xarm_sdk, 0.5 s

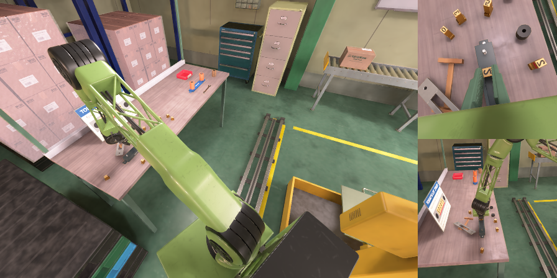R 895 41 48, 25 -53 -81, -90 -43 0, 18. Base. Camera 2 145 886, 53 -42 -73, -62 -78 0
arm.set_servo_cartesian([894.7, 41.0, 47.7, 179.7, -36.0, -64.6])
arm.set_gripper_position(145)
base.move(0.0, 0.0, 0.0)

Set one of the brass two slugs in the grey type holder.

arm.set_servo_cartesian([895.6, 39.2, 41.2, 179.7, -36.0, -64.6])
arm.set_gripper_position(82)
base.move(0.1, 0.0, 0.0)
